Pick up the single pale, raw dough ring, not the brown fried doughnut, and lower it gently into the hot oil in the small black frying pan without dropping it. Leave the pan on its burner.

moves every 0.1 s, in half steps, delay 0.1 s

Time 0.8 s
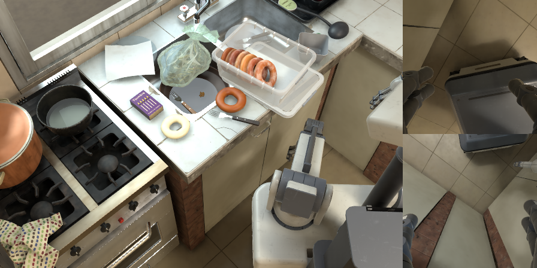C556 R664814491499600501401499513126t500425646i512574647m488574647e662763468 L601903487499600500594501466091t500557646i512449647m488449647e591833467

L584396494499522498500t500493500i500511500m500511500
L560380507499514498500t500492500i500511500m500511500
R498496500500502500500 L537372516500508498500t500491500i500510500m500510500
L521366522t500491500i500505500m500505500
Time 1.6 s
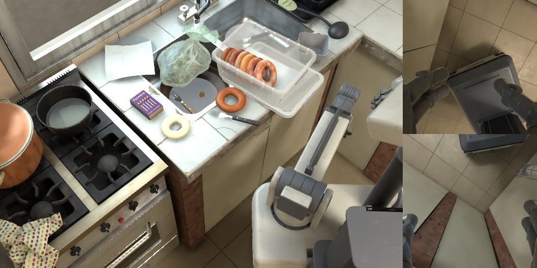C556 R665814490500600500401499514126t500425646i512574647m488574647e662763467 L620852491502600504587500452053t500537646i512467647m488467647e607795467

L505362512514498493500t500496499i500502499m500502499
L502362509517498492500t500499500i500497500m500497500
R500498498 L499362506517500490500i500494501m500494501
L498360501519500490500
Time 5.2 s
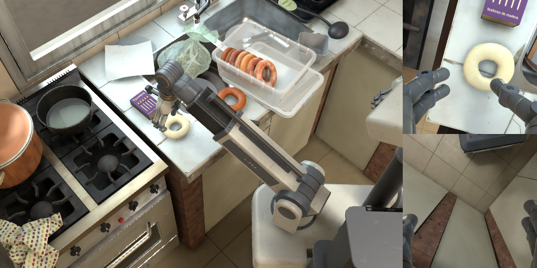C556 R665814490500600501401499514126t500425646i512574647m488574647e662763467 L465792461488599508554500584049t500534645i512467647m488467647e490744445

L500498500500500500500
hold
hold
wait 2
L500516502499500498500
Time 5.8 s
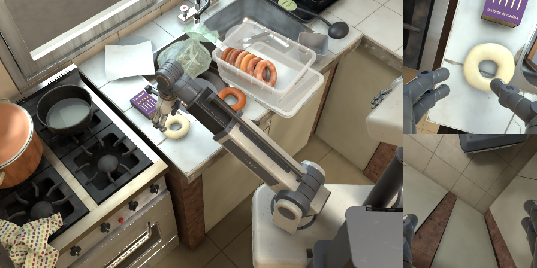C556 R665814490500600501401500514126t500425646i512574647m488574647e662763467 L465792461488599507554500584049t500534645i512467647m488467647e490744445

L499536504496500493500
R500498498 L497556503494500490500
L497566503494502490500
L500560502496502493500
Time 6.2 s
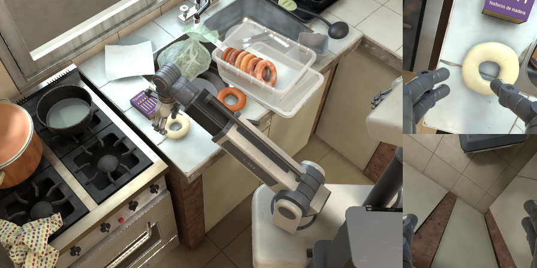C556 R665814490500600501401499514126t500425646i512574647m488574647e662763467 L464799462493600505554500584049t500534645i512467647m488467647e488750447

L500548502497500495500
L500536500
L500526500498500500500
L502514499
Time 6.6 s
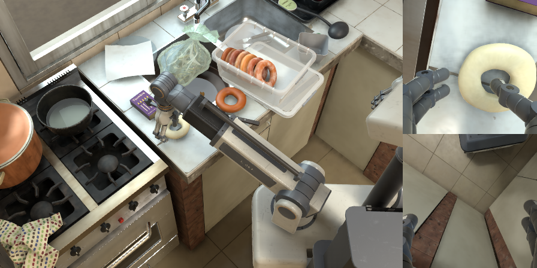C556 R665814490500600501401499514126t500425646i512574647m488574647e662763467 L464811462497600502554500584049t500534645i512467647m488467647e485759449

L502502499500500500500
hold
hold
hold
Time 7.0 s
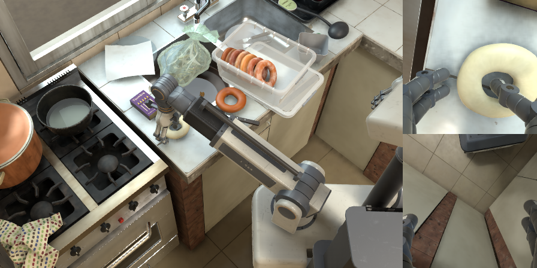C556 R665814490500600501401500514126t500425646i512574647m488574647e662763467 L464813462497600502554500584049t500534645i512467647m488467647e486761449

hold
hold
L500496498
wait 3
Lt500492500i500508500m500508500
Lt500488500i500512500m500512500
Lt500488500i500512500m500512500
Lt500488500i500512500m500512500
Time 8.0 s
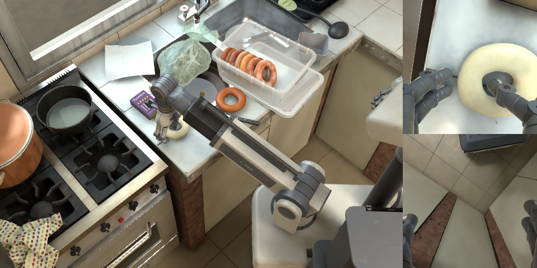C556 R665814490500600501401500514126t500425646i512574647m488574647e662763467 L464813462497600502554500584038t500528645i512473647m488473647e486760449

Lt500498500i500502500m500502500
Lt500494499i500505499m500505499
Lt500490497i500508498m500508498
hold
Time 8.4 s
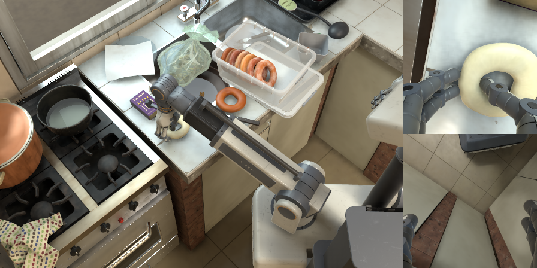C556 R665814490500600501401500514126t500425646i512574647m488574647e662763467 L464813462497600502554500584023t500520646i512480647m488480647e486760449

Lt500492497i500507498m500507498
Lt500493497i500506498m500506498
Li500506498m500506498
hold
Lt500494498
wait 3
L500482500501498502500
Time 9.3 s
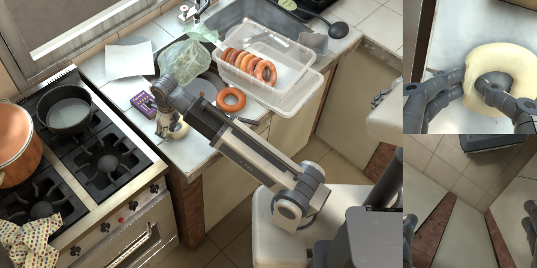C556 R665814490500600501401500514126t500425646i512574647m488574647e662763467 L464813462497600502554500584011t500514644i512486646m488485646e486760449

L500462500503496505500
L500446500505496505500
L498434500504496507500
L494420499505498512500
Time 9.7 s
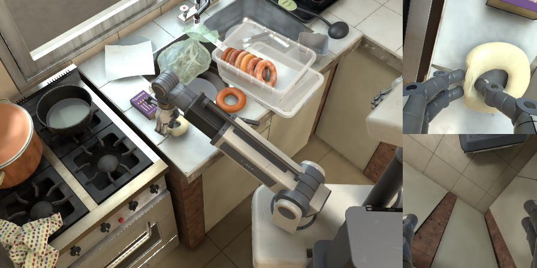C556 R665814490500600501401500514126t500425646i512574647m488574647e662763467 L464806462494600504553500585011t500514644i512486646m488486646e487755448

L492412500507500514500
L489412501507502514500
L487420501507506514500
L487436501505506512500m500504499
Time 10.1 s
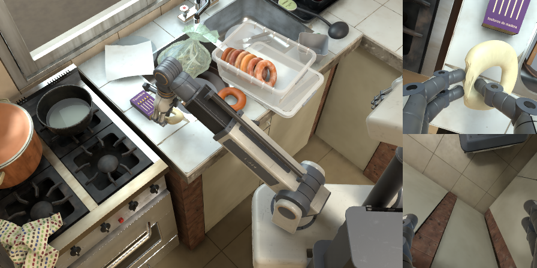C556 R665814490500600501401500514126t500425646i512574647m488574647e662763467 L462789463485599508552501585010t500514644i512487645m488486645e489741446

L490454499504506509500
L494476500
L500492500i500504499m500504499
hold
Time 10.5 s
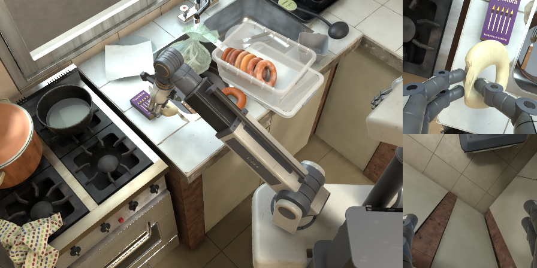C556 R665814490500600501401500514126t500425646i512574647m488574647e662763467 L460779463479597511555502583010t500514644i512487645m488487645e490734445

Lt500494498
L500496498
L489492501501500502500i500504499m500504499
L470484503502502507500
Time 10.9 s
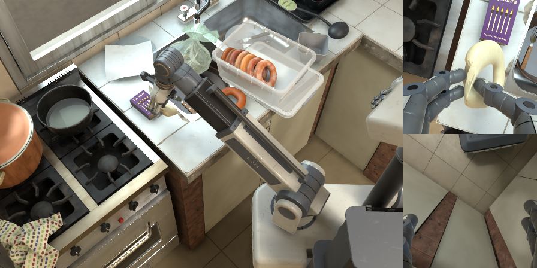C556 R665814490500600501401500514126t500425646i512574647m488574647e662763467 L460779463479597511556502583009t500513644i512487645m488487646e490734445

L447476507503502513500
L427470512503504519500
L412468515504506524500
L403466515504506526500t500495499
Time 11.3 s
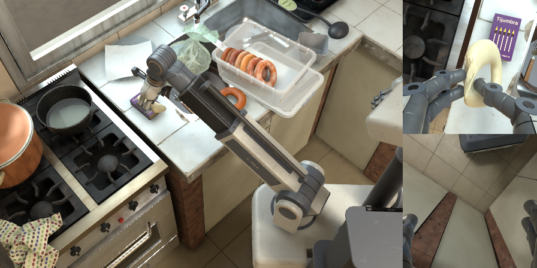C556 R665814490500600501401499514126t500425646i512574647m488574647e662763467 L449775465471595514557506582008t500513644i512488646m488488646e484731446

L399470516504508526500
L397474517503510528500
L397478517503510528500t500496498i500503499m500503499
L397480517503510530500t500497499i500502500m500502500
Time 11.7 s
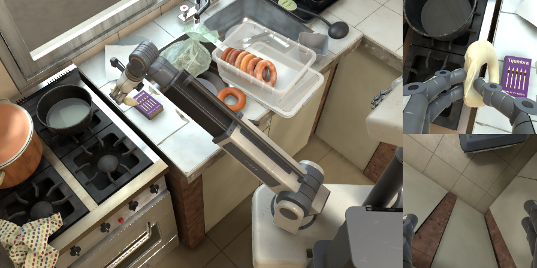C556 R665814490500600501401499514126t500425646i512574647m488574647e663763467 L427768469455588518560514579008t500513645i512488646m488488646e473729448

L395486517503510530500t500499499i500501500m500501500
L395488517503510530500t500499500
L395492517503510530500i500501500m500501500
L395494517503512530500t500499500i500500501
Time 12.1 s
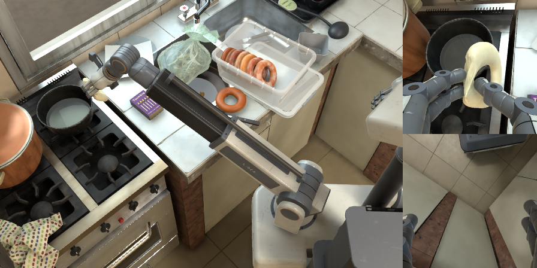C556 R665814490500600501401499514126t500425646i512574647m488574647e663763467 L404765473440577523561525575009t500514645i512488646m488487646e460731449

L399496516501512529500t500499500
L408498514501510527500
L425500512500508523500i500501499
L444500509500506516500
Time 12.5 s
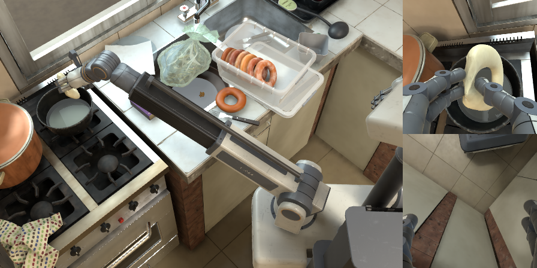C556 R665814490500600501401499514126t500425646i512574647m488574647e663763467 L385764476430565528561535571010t500514645i512487647m488487646e446736450

L468498504501504511500
hold
hold
hold
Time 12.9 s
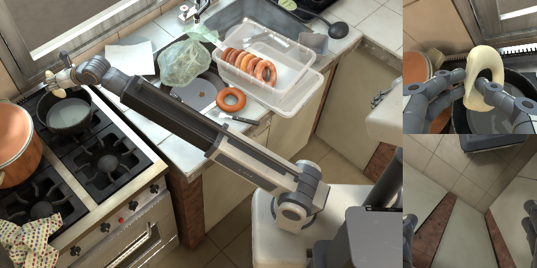C556 R665814490500600501401500514126t500425646i512574647m488574647e662763467 L374764478424557531560541569010t500514646i512487646m488487646e441739450

hold
L502518499499500498500
L502540499496500493500
L502560499495498488500
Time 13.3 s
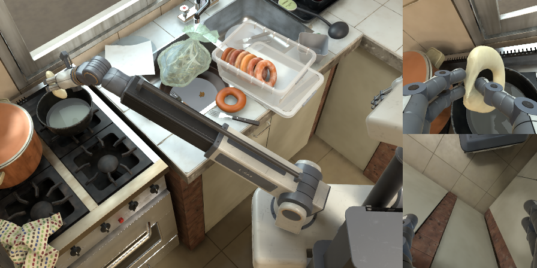C556 R665814490500600501401500514126t500425646i512574647m488574647e662763467 L374766478425558531560541569010t500514646i512487646m488487646e441740450

L502566499495498486500
L503564497497498487500
L501552496496500491500
L501540496498500493500
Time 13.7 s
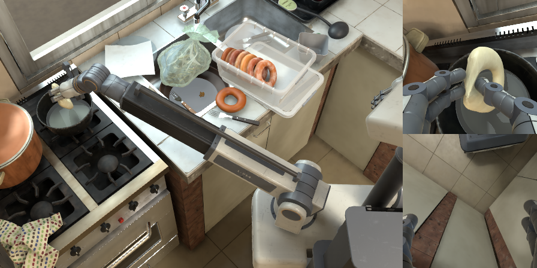C556 R665814490500600501401500514126t500425646i512574647m488574647e662763467 L374780478430565528563538568010t500514646i512487646m488487646e439748451

L500530498498500493500
L501528496
L497528495499500496500
L496528493499500496500
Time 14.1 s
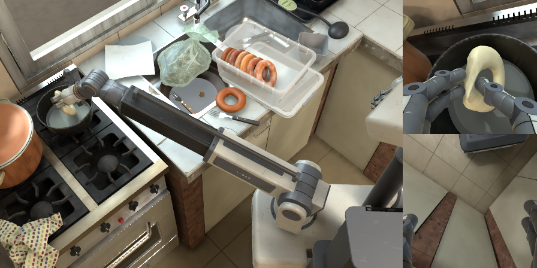C556 R665814490500600501401500514126t500425646i512574647m488574647e662763467 L374788477433569527565536567010t500514646i512487646m488487646e437754452

L494526492499500498500
L492528492499500498500
L490526489
L490524489
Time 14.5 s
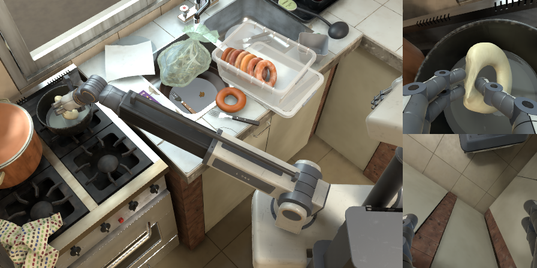C556 R665814490500600501401500514126t500425646i512574647m488574647e662763467 L372795476435571526565535567010t500514646i512487646m488487646e434759451

L492522490
L496514493
hold
hold
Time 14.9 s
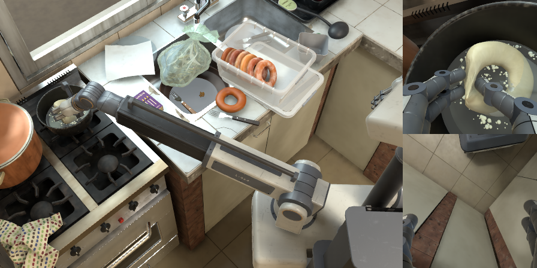C556 R665814490500600501401500514126t500425646i512574647m488574647e662763467 L370800474435571526566535567010t500514646i512487646m488487646e433763449

hold
hold
Lt500499500m500500501
Lt500505501i500494501m500494501
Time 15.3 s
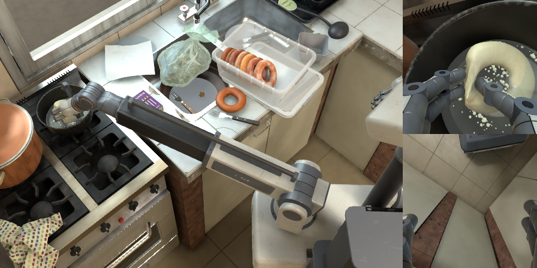C556 R665814490500600501401500514126t500425646i512574647m488574647e662763467 L370800474435571526566535567010t500514646i512487646m488487646e433763449

Lt500516501i500483501m500483501
Lt500523500i500477500m500477500
Lt500519499i500481499m500480499
Lm500488499
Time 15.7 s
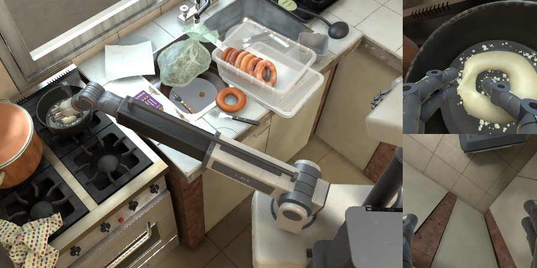C556 R665814490500600501401500514126t500425646i512574647m488574647e662763467 L370800474435571526566535567037t500528647i512474647m488474648e433763449

Lt500505499
hold
Lt500501500i500499500
hold
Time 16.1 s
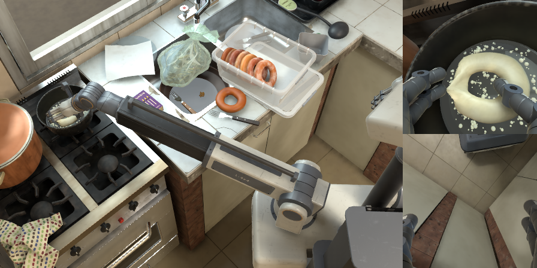C556 R665814490500600501401500514126t500425646i512574647m488574647e662763467 L370800474435571526566535567059t500538645i512463646m488463647e433763449

hold
hold
L502494499
L506482500
